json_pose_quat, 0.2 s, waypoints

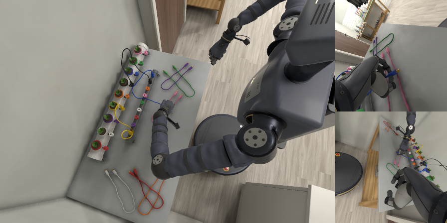R 308 -280 140, 0 0 -100, 34 94 0, 12, tips 18 28 107, 18 66 108, 6 44 74, -10 41 66, -21 39 60. L 469 88 15, 24 -3 -97, 13 99 0, 0, tips 17 -36 105, 19 -58 107, 6 -44 64, -10 -41 57, -21 -41 52. Base. Camera 251 413 1106, 19 -28 -94, -90 -42 -5
{"right": {"position": [0.308, -0.280, 0.140], "rotation": [0.002, 0.175, 0.985, -0.001], "gripper": 0.012, "thumb": [0.018, 0.028, 0.107], "index": [0.018, 0.066, 0.108], "middle": [0.006, 0.044, 0.074], "ring": [-0.010, 0.041, 0.066], "little": [-0.021, 0.039, 0.060]}, "left": {"position": [0.469, 0.088, 0.015], "rotation": [0.123, 0.065, 0.990, -0.008], "gripper": 0.000, "thumb": [0.017, -0.036, 0.105], "index": [0.019, -0.058, 0.107], "middle": [0.006, -0.044, 0.064], "ring": [-0.010, -0.041, 0.057], "little": [-0.021, -0.041, 0.052]}, "base": [0.000, 0.000, 0.000]}

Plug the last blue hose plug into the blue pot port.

{"right": {"position": [0.308, -0.279, 0.140], "gripper": 0.011}, "left": {"position": [0.475, 0.083, 0.041], "rotation": [0.141, 0.028, 0.990, -0.002], "thumb": [0.020, -0.053, 0.096], "index": [0.022, -0.042, 0.097], "middle": [0.006, -0.045, 0.062], "ring": [-0.010, -0.042, 0.056]}}
